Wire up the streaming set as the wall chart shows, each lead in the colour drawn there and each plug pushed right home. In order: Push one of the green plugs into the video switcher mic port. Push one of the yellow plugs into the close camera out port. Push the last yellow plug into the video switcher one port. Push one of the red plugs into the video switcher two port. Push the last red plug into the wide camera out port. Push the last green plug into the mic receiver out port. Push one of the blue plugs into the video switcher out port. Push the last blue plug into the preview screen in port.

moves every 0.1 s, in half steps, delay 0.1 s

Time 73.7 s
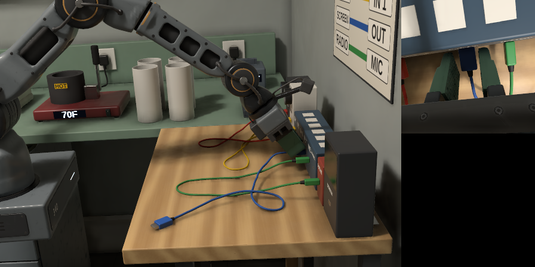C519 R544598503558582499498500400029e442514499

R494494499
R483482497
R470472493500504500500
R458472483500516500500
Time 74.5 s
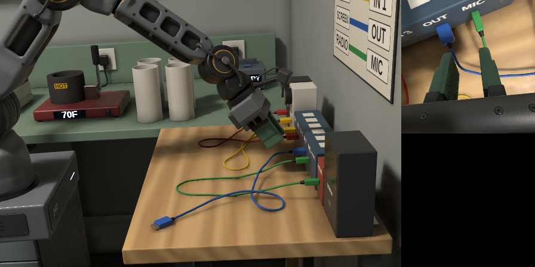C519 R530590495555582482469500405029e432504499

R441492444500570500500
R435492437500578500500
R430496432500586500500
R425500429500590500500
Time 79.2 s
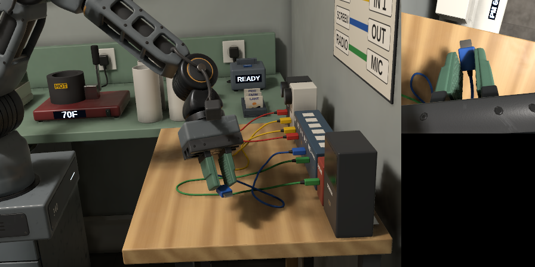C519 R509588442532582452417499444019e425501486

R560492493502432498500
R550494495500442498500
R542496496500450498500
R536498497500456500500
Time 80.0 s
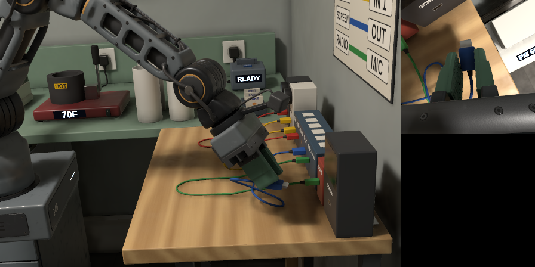C519 R525587441555581483470500405019e429505478

R529500503500458498500
R527500501498462500500
R525500501498474500500
R521500502500488500500
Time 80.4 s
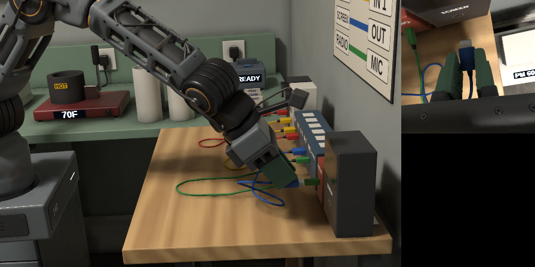C519 R532587442558581498497500400019e433509474

R513500502
hold
hold
hold
R504514501
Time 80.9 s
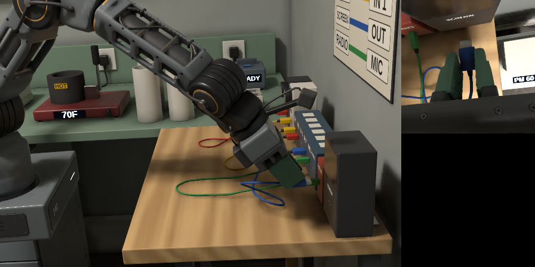C519 R533587442558581499498500400019e434510474

R509530502
R515540503500498500500
R517542505
R519534505
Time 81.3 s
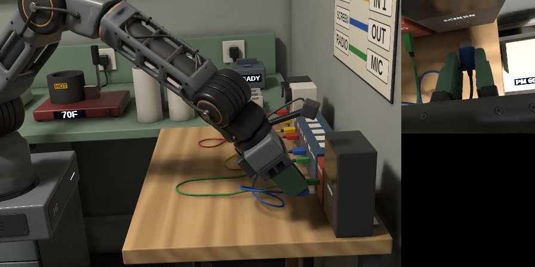C519 R536595443558581499499500400019e438515473

R521522502
R518510499
R514504499
R514500499
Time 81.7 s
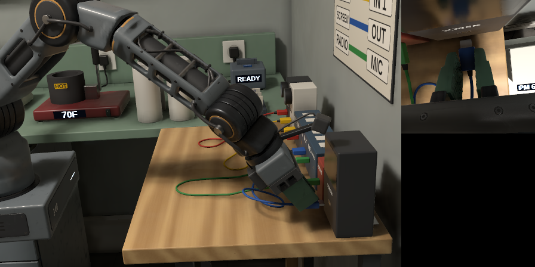C519 R539598443558581499499500400019e441519472

R514500501
R516500501
R516498501
R520498498
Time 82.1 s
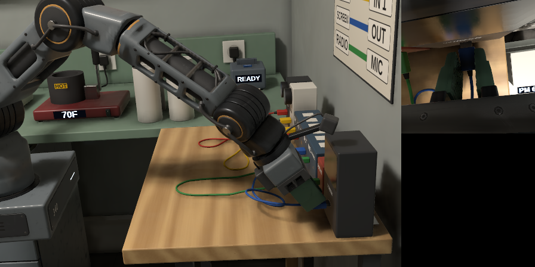C519 R542598443558582499499500400019e443521472

R522500498
R518500499
R514500499
hold
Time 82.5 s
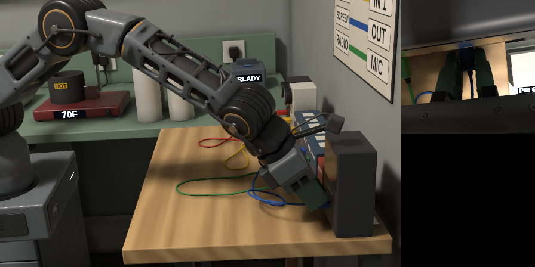C519 R543598443557582499499500400019e444522472

hold
R506500499
R498500498
R496500499
hold
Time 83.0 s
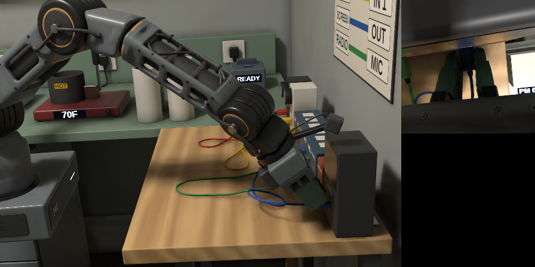C519 R543598443558581499498500400019e443521472

hold
R498498500500500500510
hold
hold
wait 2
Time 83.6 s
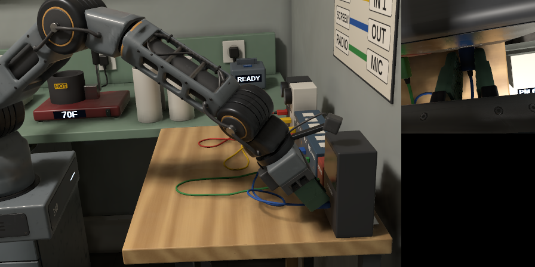C519 R543598443558581499498500400027e443521472

R498500500
R498500500
R490488500
R480474500
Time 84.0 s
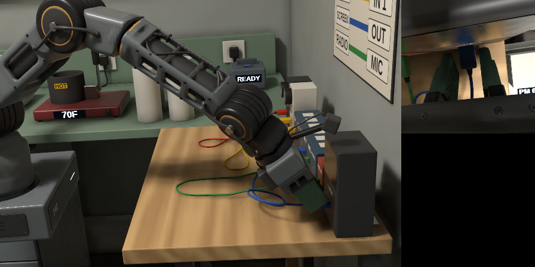C519 R542597443558581499498500400029e442520472

R464452501
R449432501500500500531
R443420501
R443420501
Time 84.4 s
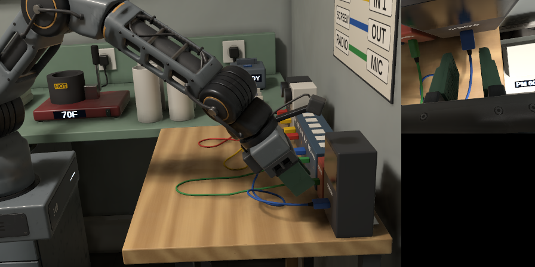C519 R532584443559581499498500400029e432509475

R449428501
R458440502
R469462500
R482476499
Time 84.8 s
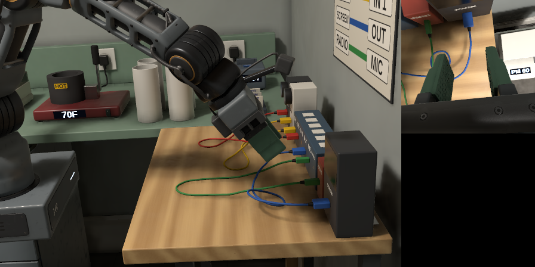C519 R523571443559581499498500400052e422500478

R492490500
hold
hold
hold
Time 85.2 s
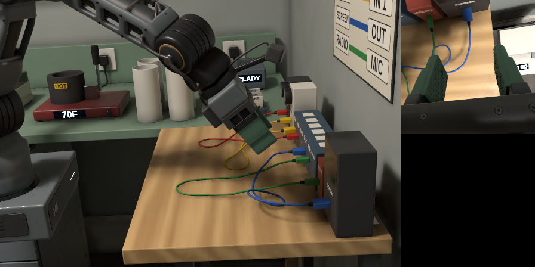C519 R521569443559581499498500400060e421500478

hold
hold
hold
hold
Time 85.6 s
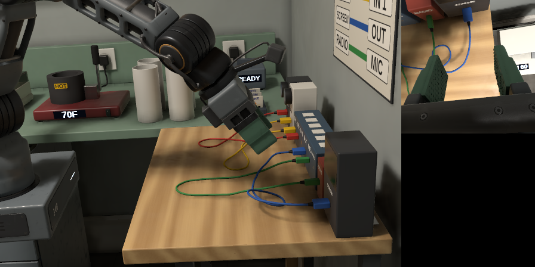C519 R521569443559581499498500400060e421500478

hold
hold
hold
hold
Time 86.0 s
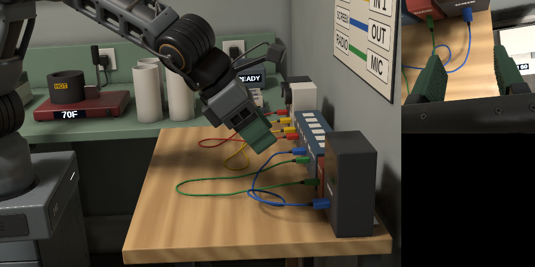C519 R521569443559581499498500400060e421500478

done
